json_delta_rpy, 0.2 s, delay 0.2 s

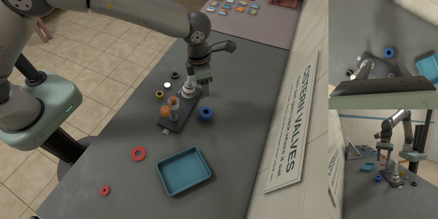R 613 388 170, 20 13 -97, 54 -84 0, 69. Camera 712 -33 646, -30 46 -83, 87 49 -4

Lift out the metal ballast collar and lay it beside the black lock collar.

{"arm": {"position": {"x": -37.5, "y": 10.9, "z": 3.1}, "rotation": {"roll": 3.4, "pitch": -5.3, "yaw": -2.8}}}
